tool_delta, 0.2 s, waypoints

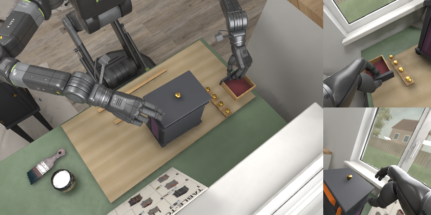R -25 799 362, 61 79 2, 71 -53 -47, 60, tips 15 9 125, 24 84 125, 7 84 126, -10 40 66, -22 39 59. L 297 1015 631, -21 97 -15, -59 0 81, 2, tips 15 -39 124, 22 -55 125, 8 -56 125, -10 -41 57, -21 -38 54. Base. Camera 1887, 1 90 43, 100 -1 0

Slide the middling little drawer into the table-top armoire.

R500500500500500500501t500500500i500500500m500500500r500500500l500500500 L525536488497498502498t504470485i498516493m497513493r500500500l500500500 B500500500
